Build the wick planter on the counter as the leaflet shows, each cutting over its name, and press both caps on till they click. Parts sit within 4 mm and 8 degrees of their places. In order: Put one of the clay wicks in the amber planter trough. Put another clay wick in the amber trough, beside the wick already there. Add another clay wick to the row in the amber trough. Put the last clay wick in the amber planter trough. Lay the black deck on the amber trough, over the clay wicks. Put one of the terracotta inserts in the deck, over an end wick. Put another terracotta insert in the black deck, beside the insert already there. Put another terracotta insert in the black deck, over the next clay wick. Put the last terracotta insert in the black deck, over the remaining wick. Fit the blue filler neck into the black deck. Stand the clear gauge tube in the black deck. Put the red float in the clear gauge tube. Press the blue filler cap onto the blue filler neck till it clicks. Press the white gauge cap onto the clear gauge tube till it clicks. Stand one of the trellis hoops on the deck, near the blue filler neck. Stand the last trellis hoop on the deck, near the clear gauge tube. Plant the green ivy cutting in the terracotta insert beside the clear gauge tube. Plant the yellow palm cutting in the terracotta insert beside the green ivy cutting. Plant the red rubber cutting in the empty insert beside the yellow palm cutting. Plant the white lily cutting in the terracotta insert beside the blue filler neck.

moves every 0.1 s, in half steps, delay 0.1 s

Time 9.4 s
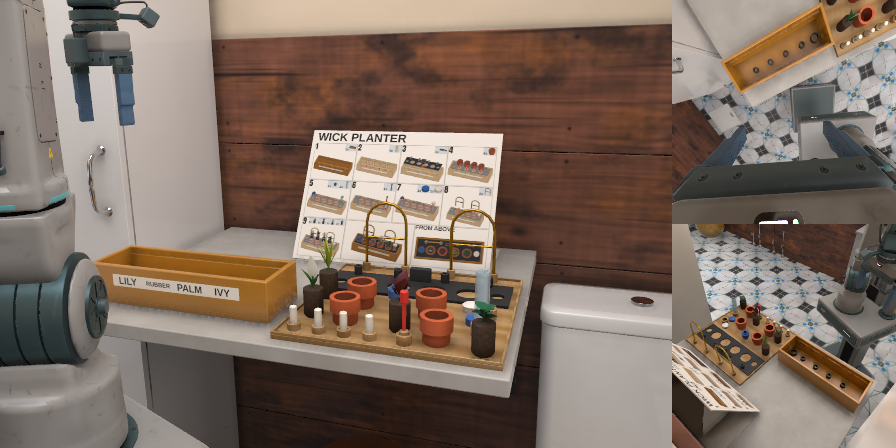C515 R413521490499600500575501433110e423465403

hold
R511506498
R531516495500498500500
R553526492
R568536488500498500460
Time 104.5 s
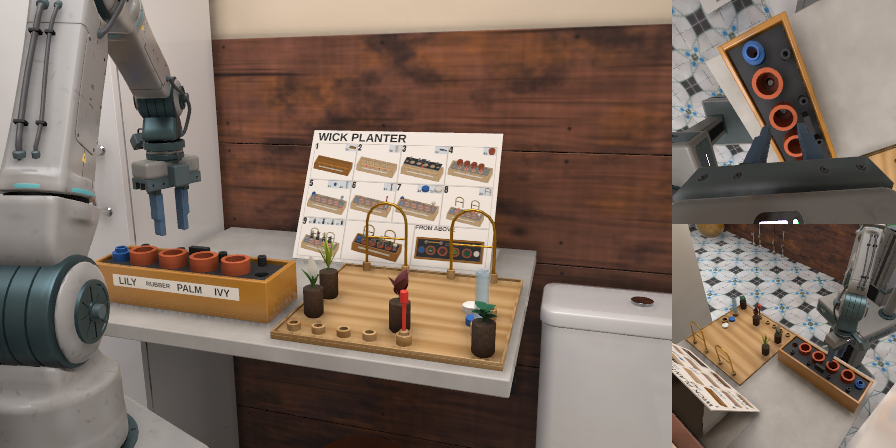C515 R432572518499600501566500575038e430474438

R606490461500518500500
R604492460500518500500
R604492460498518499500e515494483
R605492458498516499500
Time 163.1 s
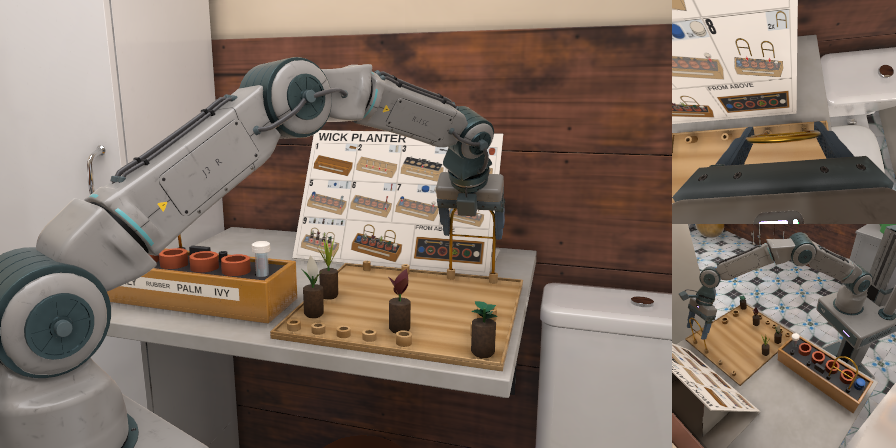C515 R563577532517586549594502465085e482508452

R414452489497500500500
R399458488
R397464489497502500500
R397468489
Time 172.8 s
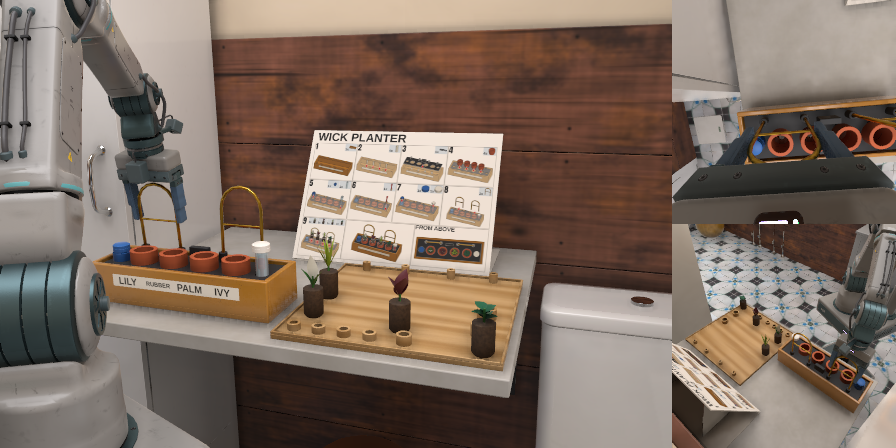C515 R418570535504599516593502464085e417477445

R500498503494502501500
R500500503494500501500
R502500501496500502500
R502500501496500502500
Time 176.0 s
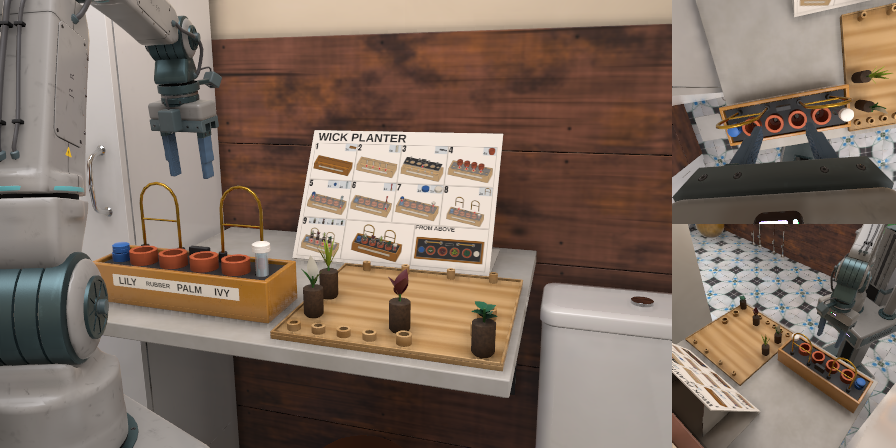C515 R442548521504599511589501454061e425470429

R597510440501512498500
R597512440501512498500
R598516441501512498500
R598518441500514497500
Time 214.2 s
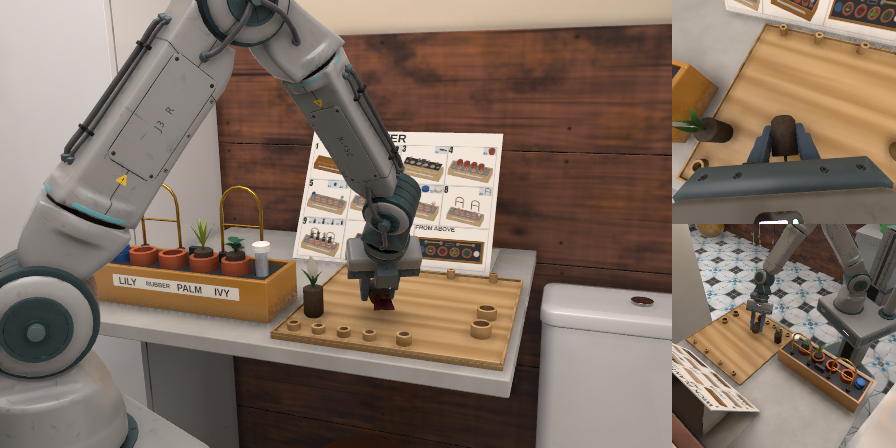C515 R517593495494583556599501510032e473483424

R505492494465484494500
R506494492465484494500
R508496493465484494500
R508496493466484492500
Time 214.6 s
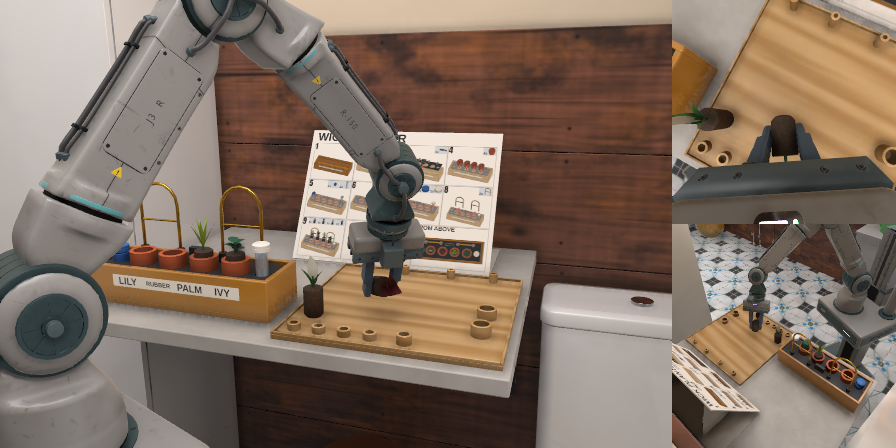C515 R518592493492594533598501522032e467483434

R506496495466484490500
R505496494466484490500
R508496493466484490500
R509496494467484488500
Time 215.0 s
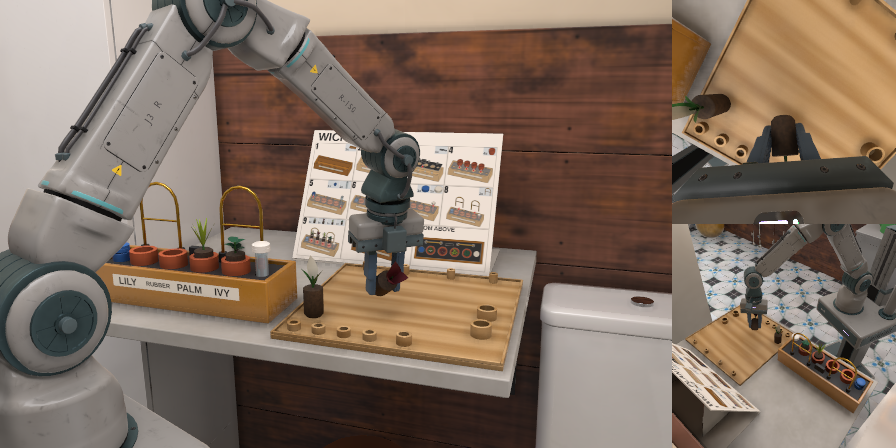C515 R519592492496600508594501533032e463485443

R509494494468484486500
R508494493466484485500
R509494494466484485500
R508494496469484485500
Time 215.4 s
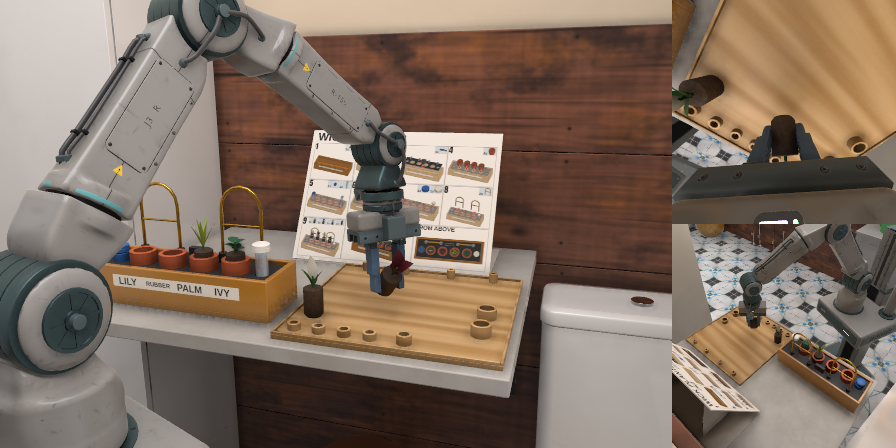C515 R521591490507599485590501543032e459489451

R511492496470484483500
R509492494469484482500
R510492497470484480500
R510494497470484480500
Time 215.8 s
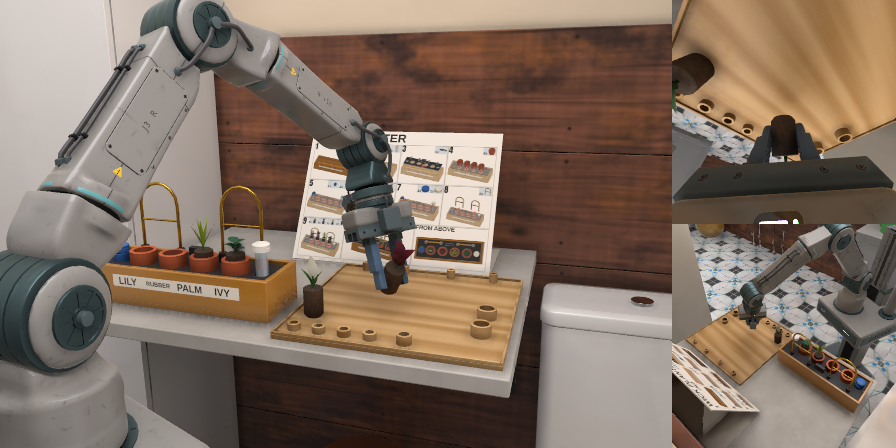C515 R523590489522591465585500553032e454492458

R511494496471484479500
R511494498471484479500
R511494498471484479500
R510498500474484478500e464528538
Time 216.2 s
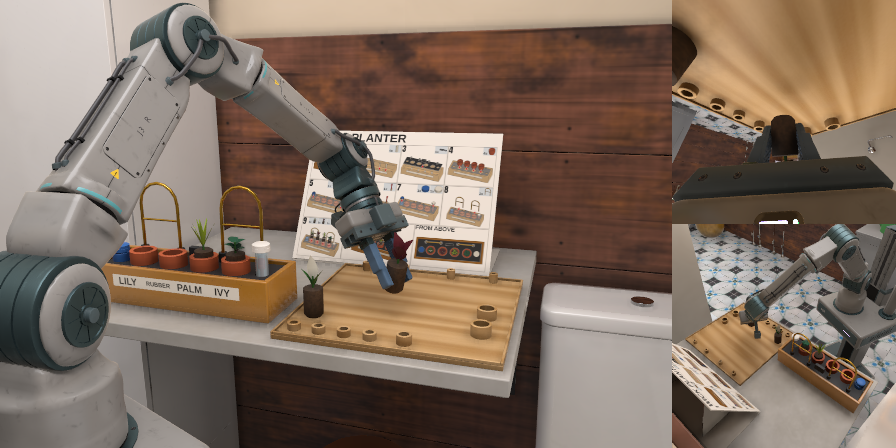C515 R525589489539578451578500563032e448497466

R508506499479488482500
R506514499483490485500
R506518499492494491500
R501518498
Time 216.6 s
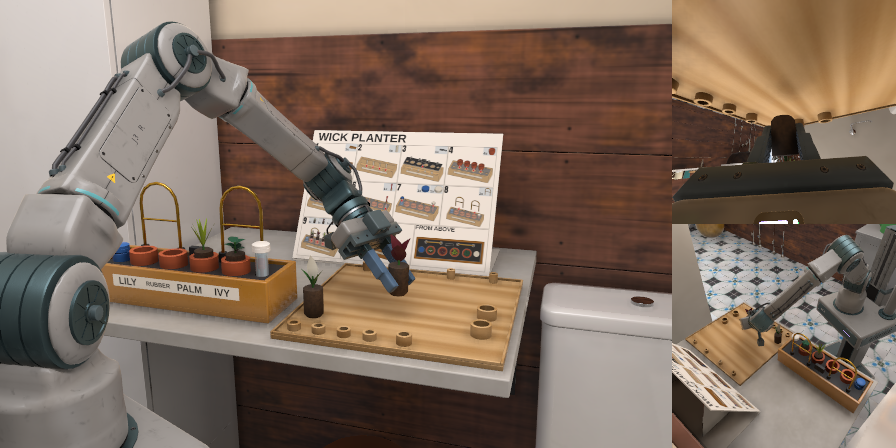C515 R527591488551567446573500568032e443502472

R500512500
R500508500
hold
hold
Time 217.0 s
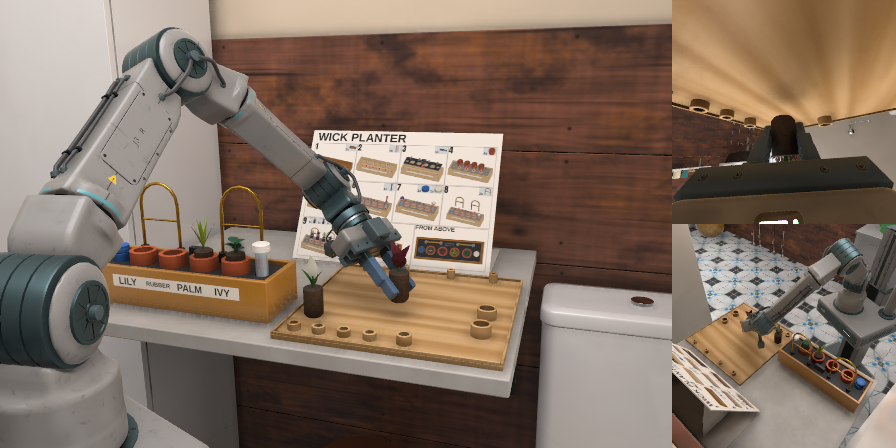C515 R527593488551567446573500568032e443503472

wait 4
R500502500
hold
R500500500
hold
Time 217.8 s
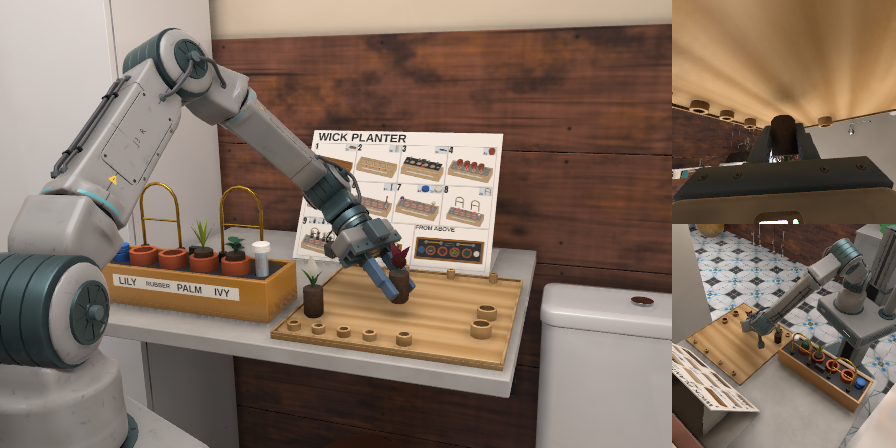C515 R527593488551567446573500568032e443503472

R501500498
R502510494498500499500
R504520491497500498500
R506526492
R505526496498500499500
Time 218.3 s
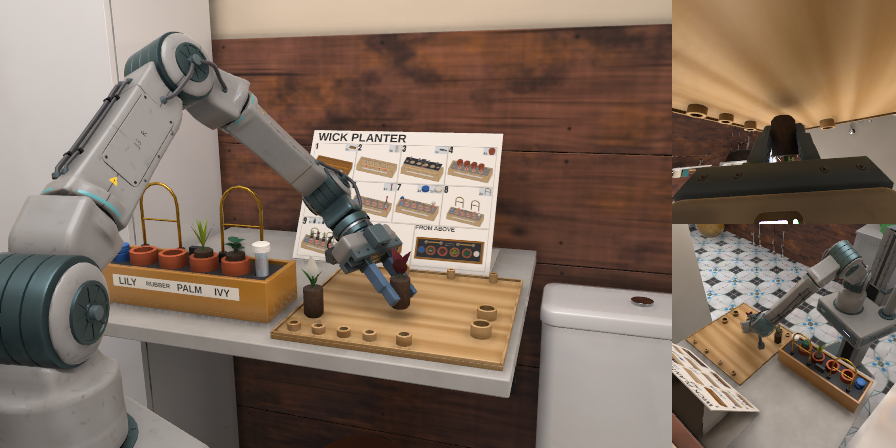C515 R528597487551566445573500568032e444505474

R502522497
R500516500
hold
hold
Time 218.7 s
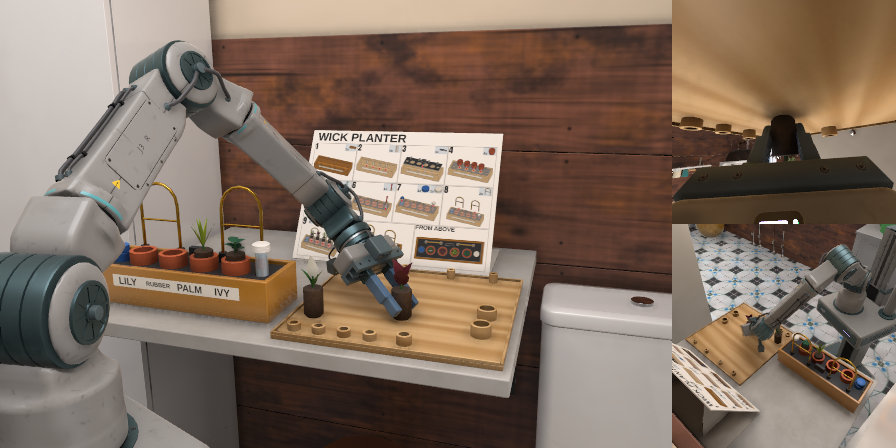C515 R528600487551565444573500568032e444507475

hold
R501500498500500500511
hold
hold
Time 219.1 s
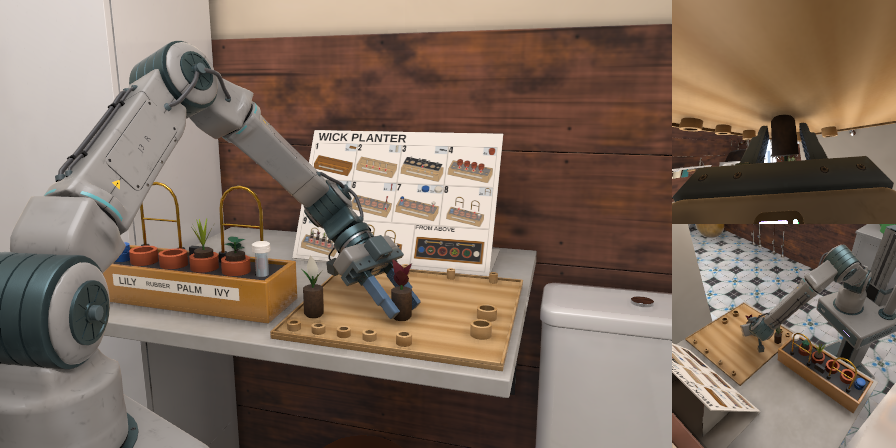C515 R528600487551565444573500568043e445507475

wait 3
R489488512
R479472522
R473446527
R475426524503502502518
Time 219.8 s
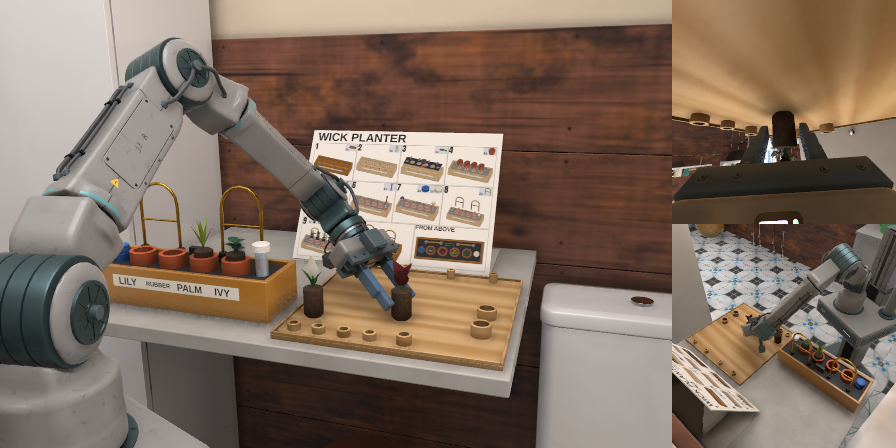C515 R524595490551565444573500568043e442505474

R483414513510510507500
R494414501513518512500
R502432491518524516500
R502454491521526515500
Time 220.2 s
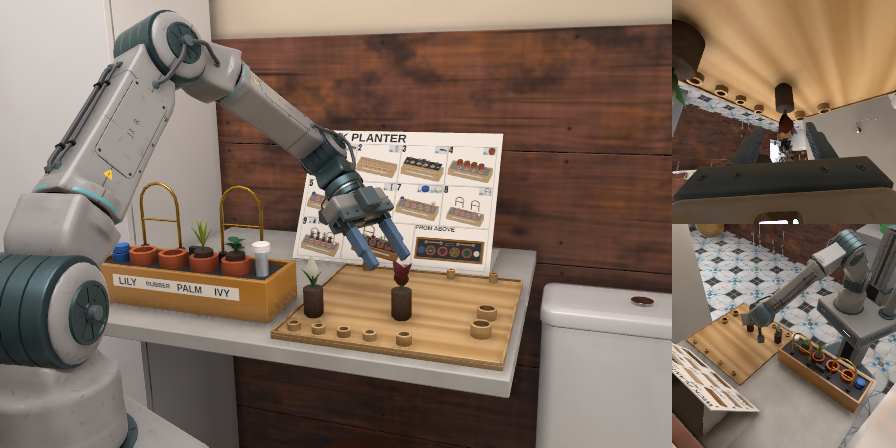C515 R522579492543572446579500562061e443497468

R500470493523528517500
R501478496524528515500
R502484494525526513500
R502488494526526512500
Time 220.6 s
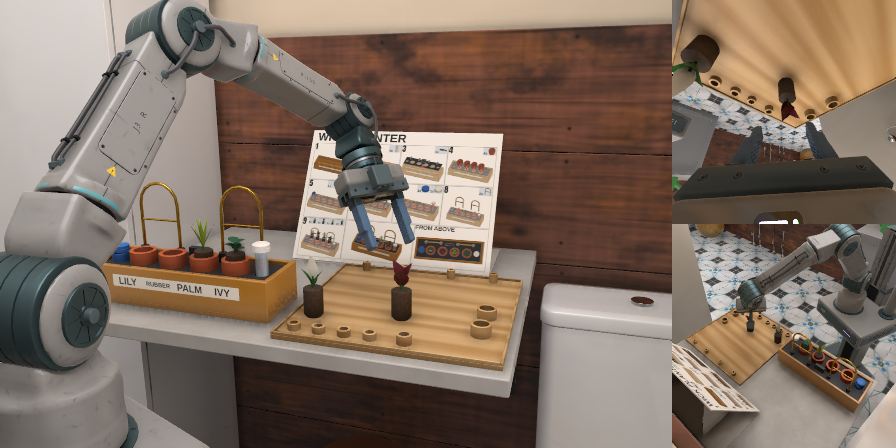C515 R522572490522586454590500543061e450492460

R501490496526526512500
R502494497526526509500
R502494497526526509500
R502496497527528507500
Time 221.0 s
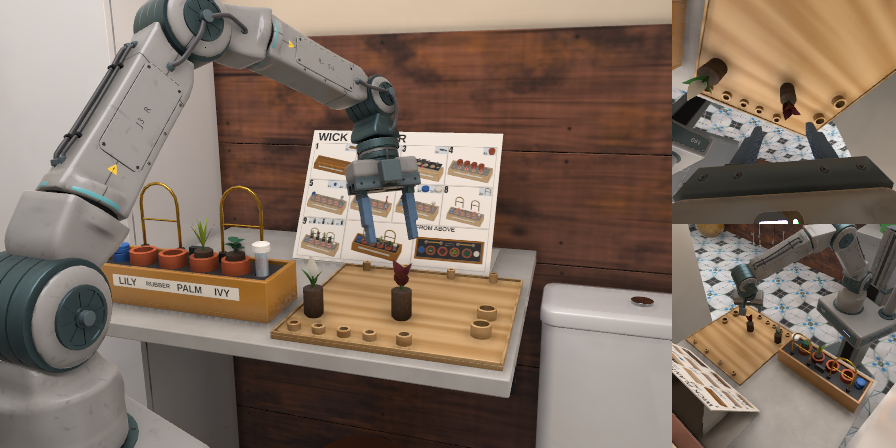C515 R523571490508594468597501526061e454489454

R504496498528528506500e506484475
R504496498529526504500
R504498498528526503500
R507498498528526503500
